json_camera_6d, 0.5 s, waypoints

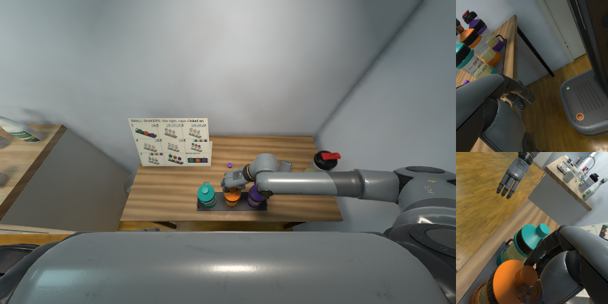R 20 161 665, -2 52 86, -100 -1 -1, 22, tips 16 26 123, 25 68 125, 6 61 124, -14 43 56. L -362 403 672, 0 53 85, -97 21 -14, 80, tips 17 2 124, 28 -95 125, 6 -95 125, -17 -96 121. Base. Head 0 58. Camera 1649, 0 -53 -85
{"right": {"position": [0.020, 0.161, 0.665], "rotation": [-0.006, 0.855, -0.518, -1.000, -0.014, -0.010], "gripper": 0.022, "thumb": [0.016, 0.026, 0.123], "index": [0.025, 0.068, 0.125], "middle": [0.006, 0.061, 0.124], "ring": [-0.014, 0.043, 0.056]}, "left": {"position": [-0.362, 0.403, 0.672], "rotation": [0.248, 0.819, -0.517, -0.969, 0.207, -0.136], "gripper": 0.080, "thumb": [0.017, 0.002, 0.124], "index": [0.028, -0.095, 0.125], "middle": [0.006, -0.095, 0.125], "ring": [-0.017, -0.096, 0.121]}, "base": [0.000, 0.000, 0.000], "head": [0.001, 1.014]}

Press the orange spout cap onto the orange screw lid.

{"right": {"position": [0.020, 0.161, 0.665], "rotation": [-0.006, 0.855, -0.518, -1.000, -0.012, -0.008], "gripper": 0.044, "thumb": [0.016, 0.016, 0.123], "index": [0.026, 0.077, 0.124], "middle": [0.006, 0.077, 0.124], "ring": [-0.014, 0.040, 0.064]}, "left": {"position": [-0.362, 0.403, 0.673], "rotation": [0.248, 0.819, -0.517, -0.969, 0.207, -0.136], "gripper": 0.080, "thumb": [0.016, 0.002, 0.124], "index": [0.028, -0.095, 0.125], "middle": [0.006, -0.095, 0.125], "ring": [-0.017, -0.096, 0.121]}, "base": [0.000, 0.000, 0.000], "head": [0.000, 1.013]}
